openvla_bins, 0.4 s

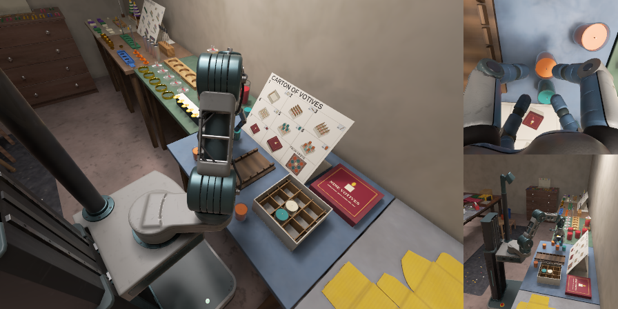R -15 -118 903, -4 68 73, 11 -72 68, 53, tips 0 -36 158, 36 0 158, 0 36 157, -36 0 157. Base. Camera 694, 4 -68 -73

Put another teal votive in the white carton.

98 84 170 128 128 128 84 128 128 128 128 128 128 128 128 128 128 128 128 128 128 128
